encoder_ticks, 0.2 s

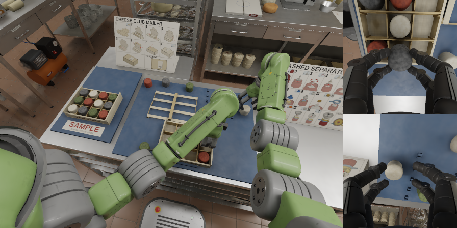R joints 7 39 26 38 133 130 25, 656 -266 105, -1 0 -100, -20 98 1, 46, tips 19 -31 146, 18 31 147, -18 31 147, -18 -31 147. L joints -39 -11 82 38 52 -138 -89, 425 -78 116, 0 1 -100, 100 0 0, 31, tips 19 24 146, 18 -23 146, -18 -23 146, -18 23 146. Torso joints 770. Base. Head 12 56. Camera 105 12 745, 54 12 -83, 21 -98 0
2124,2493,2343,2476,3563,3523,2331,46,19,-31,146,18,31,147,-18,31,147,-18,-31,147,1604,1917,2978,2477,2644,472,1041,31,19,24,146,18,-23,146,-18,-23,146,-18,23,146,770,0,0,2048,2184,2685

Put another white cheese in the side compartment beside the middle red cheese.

2133,2603,2231,2430,3615,3436,2449,46,19,-31,146,18,31,147,-18,31,147,-18,-31,147,1599,1922,2973,2478,2642,480,1040,16,19,20,145,18,-18,144,-18,-18,145,-18,17,144,770,0,0,2048,2185,2685
